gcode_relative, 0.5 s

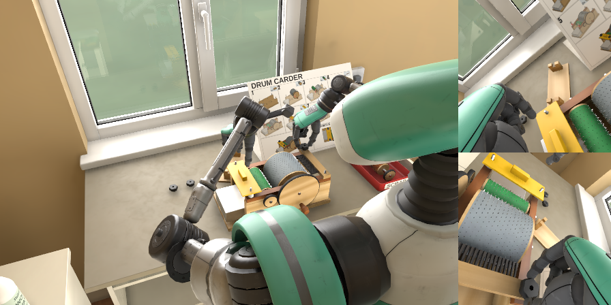R 604 -161 988, 1 -2 -100, 25 97 -1, 11, tips 8 28 125, 19 64 126, 7 45 70, -9 41 63, -22 40 56. L 542 72 1053, -1 3 -100, -100 -1 1, 35, tips 15 -12 124, 15 -81 125, 7 -43 74, -10 -41 66, -21 -39 60. Base. Camera -215 331 1655, 77 -22 -59, -31 -95 -5

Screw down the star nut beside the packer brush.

T1 G91 G1 X0.0 Y0.0 Z0.0 A0.0 B0.0 C0.0 S18.1
T1 M100 (thumb) -0.9 -16.0 2.9
T1 M100 (index) -3.3 14.7 3.0
T2 G91 G1 X0.0 Y0.0 Z0.0 A0.0 B0.0 C0.0 S35.1
